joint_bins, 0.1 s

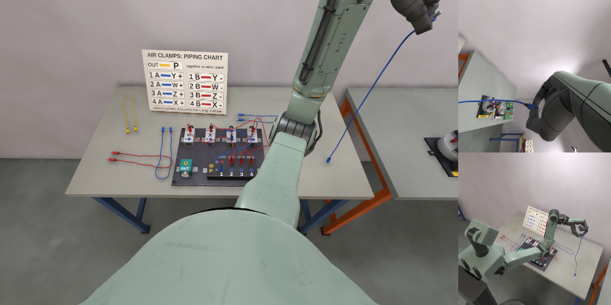R joints 25 63 110 -45 -105 -46, 556 -412 615, -24 -74 -63, 84 -49 25, 0, tips 23 42 129, 25 68 131, 8 54 75, -13 52 67. Torso joints 703. Base. Head 0 56. Camera 101 0 811, 56 0 -83, 0 -100 0

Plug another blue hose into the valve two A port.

127 121 135 131 128 129 1 128 128 128 128 128 128 128 128 128 128 128 128 128 128 128 128 128 128
